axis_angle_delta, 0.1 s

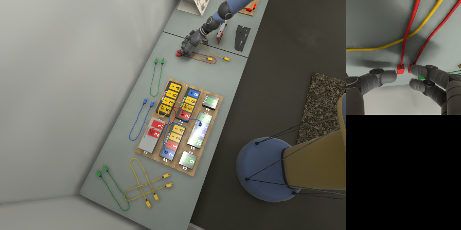R 790 -657 877, 67 15 -73, 2 97 22, 24, tips 0 -24 159, 15 22 160, -15 23 161. Base. Camera 749 168 2005, 6 -32 -95, -100 -5 -5

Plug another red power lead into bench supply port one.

position: -0.2 0.0 -0.9; rotation: -0.62 -0.67 -0.40 0.1; gripper: 2.4; thumb: 0.0 0.0 0.0; index: 0.0 0.0 0.0; middle: 0.0 0.0 0.0
base: 0.0 0.0 0.0
